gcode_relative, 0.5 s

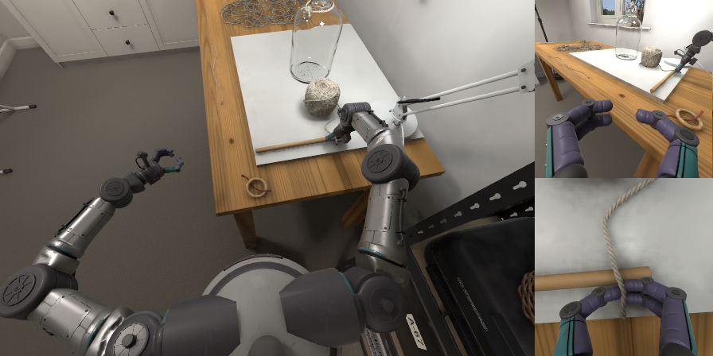R 481 -335 777, 25 -1 -97, 0 -100 1, 2, tips 0 -8 84, 8 6 85, -8 5 85. L 444 161 883, 63 -75 -19, -77 -64 0, 21, tips 0 16 84, 8 -15 85, -8 -15 85. Camera 44 -13 1413, 47 -9 -88, -19 -98 0

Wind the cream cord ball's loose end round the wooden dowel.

T1 G91 G1 X0.0 Y0.0 Z0.0 A0.0 B0.0 C0.0 S0.0
T1 M100 (thumb) 0.0 -0.2 -0.5
T1 M100 (index) 0.0 -5.7 -0.1
T1 M100 (middle) 0.0 -4.4 -0.5
T2 G91 G1 X0.0 Y0.0 Z0.0 A0.0 B0.0 C0.0 S20.8
